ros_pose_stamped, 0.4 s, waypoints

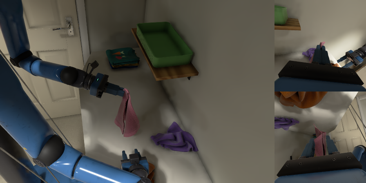R 442 -255 985, 6 85 -53, -100 7 0, 40. L 447 -60 1152, 88 -44 -17, -44 -90 0, 4. Base. Camera 304 -658 1759, 24 68 -70, 96 -27 7
right_pose: {position: {x: 0.4420, y: -0.2553, z: 0.9851}, orientation: {x: -0.596, y: 0.640, z: 0.330, w: 0.356}}
right_gripper: {position: 0.0400}
left_pose: {position: {x: 0.4467, y: -0.0603, z: 1.1523}, orientation: {x: 0.746, y: -0.173, z: 0.627, w: 0.146}}
left_gripper: {position: 0.0038}
base: {forward: 0.0000, left: 0.0000, turn_left: 0.000}

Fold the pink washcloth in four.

left_pose: {position: {x: 0.4450, y: -0.0599, z: 1.1531}, orientation: {x: 0.748, y: -0.179, z: 0.623, w: 0.146}}
left_gripper: {position: 0.0036}
base: {forward: 0.0000, left: -0.0001, turn_left: 0.000}
